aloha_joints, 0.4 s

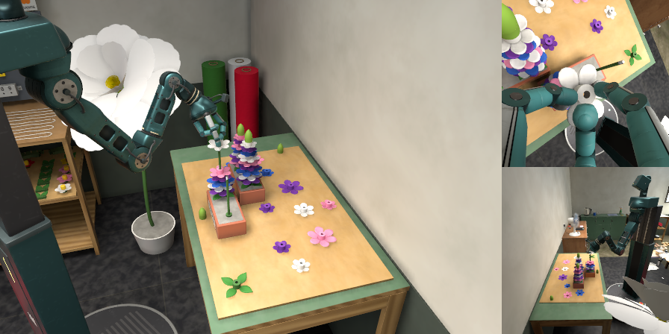R joints -2 26 118 -27 -102 150, 500 -120 1040, -6 -57 -82, -100 -2 9, 24, tips 0 -19 142, 18 10 157, 19 -11 99. Torso joints 702. Base. Camera -308 -1026 1731, 61 57 -55, 67 -74 -1
[-0.029, 0.450, 2.058, -0.467, -1.776, 2.623, 0.16, 0.000, -0.019, 0.142, 0.018, 0.010, 0.157, 0.019, -0.011, 0.099, 0.702, 0.000, 0.000, 0.000]

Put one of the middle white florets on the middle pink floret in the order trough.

[-0.031, 0.434, 2.039, -0.470, -1.749, 2.632, 0.06, 0.000, -0.017, 0.141, 0.014, 0.008, 0.156, 0.019, -0.010, 0.099, 0.702, 0.000, 0.000, 0.000]
